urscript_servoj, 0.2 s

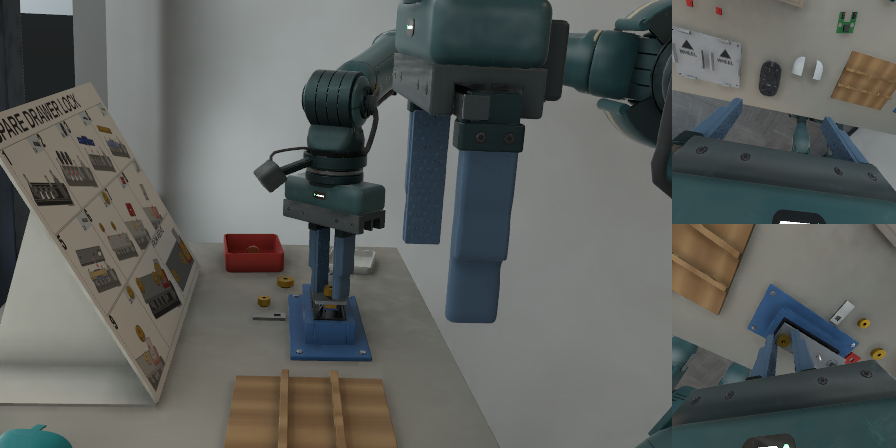R joints 96 36 -105 101 -87 78 -162, 457 -136 71, -1 1 -100, 72 -70 -1, 21. L joints -30 128 35 99 121 -84 28, 438 342 253, 0 0 -100, 0 -100 0, 110. Torso joints 344. Base. Camera 521 709 360, -8 -97 -25, -100 7 5
servoj([1.6687, 0.6209, -1.8239, 1.7563, -1.5172, 1.3616, -2.8215]) # right
rq_move(206) # right
servoj([-0.5317, 2.2297, 0.6078, 1.7219, 2.1181, -1.4644, 0.4861]) # left
rq_move(0) # left
set_torso([0.344])
set_base([0.000, 0.000, 0.0000])

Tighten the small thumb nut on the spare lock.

rq_move(255) # right
set_base([0.000, 0.000, -0.0001])
